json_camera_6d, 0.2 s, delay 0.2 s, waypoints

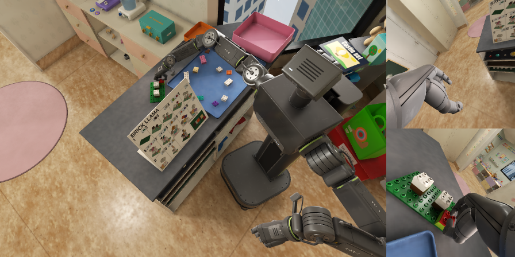R -205 -311 1431, 5 45 89, -100 8 2, 3, tips 15 29 87, 15 52 91, 5 37 58, -8 34 52, -17 33 47. L 226 328 714, 6 44 90, 98 -21 4, 30, tips 13 -10 104, 12 -69 105, 5 -37 63, -8 -34 55, -17 -32 50. Base. Camera 1157, -6 -45 -89
{"right": {"position": [-0.205, -0.311, 1.431], "rotation": [0.060, 0.888, -0.456, -0.997, 0.076, 0.017], "gripper": 0.003, "thumb": [0.015, 0.029, 0.087], "index": [0.015, 0.052, 0.091], "middle": [0.005, 0.037, 0.058], "ring": [-0.008, 0.034, 0.052], "little": [-0.017, 0.033, 0.047]}, "left": {"position": [0.226, 0.328, 0.714], "rotation": [-0.206, -0.873, 0.443, 0.977, -0.210, 0.041], "gripper": 0.030, "thumb": [0.013, -0.010, 0.104], "index": [0.012, -0.069, 0.105], "middle": [0.005, -0.037, 0.063], "ring": [-0.008, -0.034, 0.055], "little": [-0.017, -0.032, 0.050]}, "base": [0.000, 0.000, 0.000]}

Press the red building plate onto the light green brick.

{"right": {"position": [-0.206, -0.317, 1.418], "rotation": [0.056, 0.885, -0.462, -0.997, 0.077, 0.028], "gripper": 0.004, "thumb": [0.014, 0.026, 0.090], "index": [0.015, 0.053, 0.092], "middle": [0.005, 0.037, 0.061], "ring": [-0.008, 0.035, 0.055], "little": [-0.017, 0.033, 0.050]}, "left": {"position": [0.226, 0.326, 0.715], "rotation": [-0.206, -0.872, 0.443, 0.977, -0.210, 0.041], "gripper": 0.030, "thumb": [0.012, -0.010, 0.105], "index": [0.012, -0.069, 0.105], "middle": [0.005, -0.037, 0.063], "ring": [-0.008, -0.034, 0.054], "little": [-0.017, -0.032, 0.050]}, "base": [0.000, 0.000, 0.000]}
